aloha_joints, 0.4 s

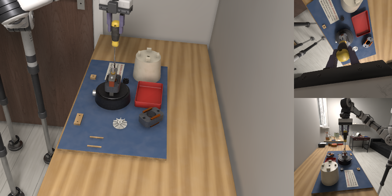R joints 55 117 -68 108 -58 101 142, 645 49 316, 0 -1 -100, 99 14 0, 32. Torso joints 602. Base. Camera 1122 -900 827, -26 75 -61, 92 38 8
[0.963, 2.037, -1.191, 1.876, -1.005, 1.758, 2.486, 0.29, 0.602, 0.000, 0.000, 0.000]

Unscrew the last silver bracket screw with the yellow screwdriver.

[0.900, 1.912, -1.118, 1.879, -1.088, 1.869, 1.651, 0.00, 0.601, 0.000, 0.000, 0.000]
